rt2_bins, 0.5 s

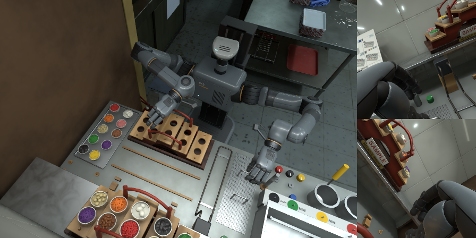R 576 -104 1044, 54 -39 -75, 82 5 56, 24, tips 16 26 124, 25 67 125, 6 67 125, -13 40 66. L 551 346 980, 44 -19 -88, -89 -21 -41, 36, tips 17 -20 124, 26 -73 125, 6 -73 125, -15 -73 121. Base. Camera 980 220 1869, -49 -25 -84, -49 87 3

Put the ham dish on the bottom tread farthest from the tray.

0 128 128 128 128 128 128 87 129 99 127 131 157 127 128 110 93 128 128 128 128 128 128 128 128 128 159 128 128 128 128 128 128 128 128 128 128 128 128 128 128 128
